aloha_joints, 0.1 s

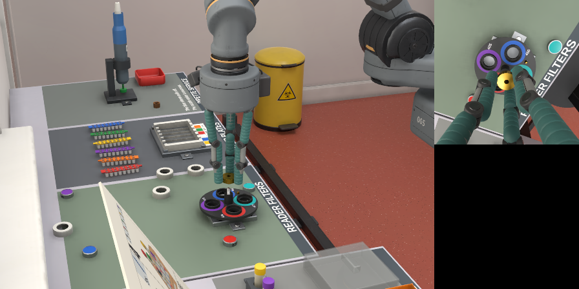R joints 31 -32 25 121 -11 40 -166, 508 -74 80, 0 0 -100, -38 -93 0, 25. Torso joints 666. Camera 824 927 643, -25 -86 -43, -96 28 0
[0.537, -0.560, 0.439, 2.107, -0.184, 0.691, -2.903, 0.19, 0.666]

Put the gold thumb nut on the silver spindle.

[0.534, -0.563, 0.447, 2.110, -0.175, 0.678, -2.896, 0.16, 0.666]
